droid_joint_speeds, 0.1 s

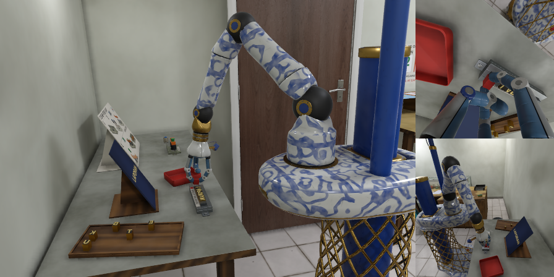R joints 54 40 9 119 9 16 -148, 376 -281 54, 17 3 -98, -3 100 2, 27, tips 0 28 103, 16 8 147, -16 8 147. Torso joints 592. Base. Camera 536 836 523, -18 -95 -27, -98 20 -5

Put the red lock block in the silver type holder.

[0.14, 0.01, 0.15, 0.12, 0.08, -0.22, -0.04, 0.91, 0.000, 0.000, 0.000, 0.000, 0.000, 0.000, 0.000, 0.000, 0.000, 0.000, 0.000, 0.000, 0.00]
